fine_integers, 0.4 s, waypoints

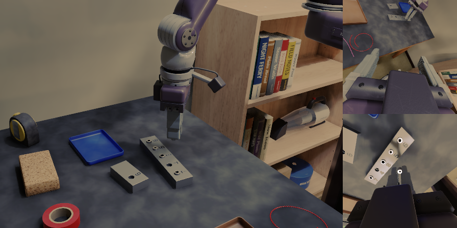R 545 -255 886, -3 0 -100, -82 -58 2, 11. L 363 64 1027, 42 -72 -55, -68 -65 33, 94. Camera 1071 253 1302, -63 -63 -46, -72 69 5
54548,-25503,88560,27763,-14408,-377,1086,36302,6360,102689,22056,-7202,9324,9400

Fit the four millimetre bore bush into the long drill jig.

59575,-21457,87245,27964,-14092,-261,0,36293,6344,102685,22038,-7211,9332,9400
